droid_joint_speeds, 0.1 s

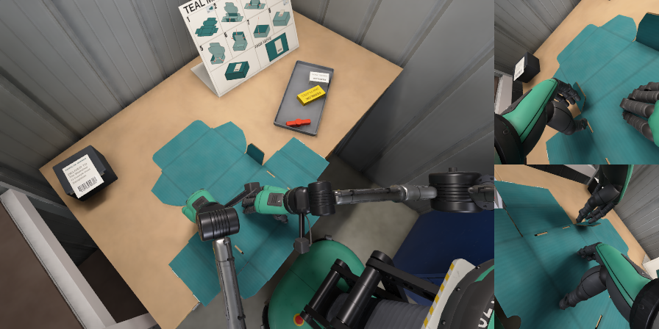R joints 16 19 -44 107 9 -67 24, 424 -1 817, 1 1 -100, 90 44 1, 96, tips 16 -12 123, 21 106 124, 4 106 125, -13 107 122, -28 104 102. L joints 33 20 -37 93 19 -77 30, 533 98 858, -11 1 -99, -99 12 11, 39, tips 15 -19 125, 21 -73 126, 4 -73 125, -12 -75 122, -28 -76 109. Torso joints 317. Base. Camera 350 154 1504, 29 -32 -90, -75 -66 -1

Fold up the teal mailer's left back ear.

[0.22, 0.19, 0.06, 0.10, 0.60, -0.03, -0.51, 0.00, 0.000, 0.000, 0.000, 0.000, 0.000, 0.000, 0.000, 0.000, 0.000, 0.000, 0.000, 0.000, 0.000, 0.000, 0.000, -0.18, 0.46, 0.19, 0.36, 0.56, 0.22, -0.66, 0.72, 0.005, -0.082, -0.015, -0.001, 0.041, -0.009, 0.000, 0.030, -0.010, 0.000, 0.000, 0.000, 0.000, 0.000, 0.000, 0.000, 0.000, 0.000, 0.00]
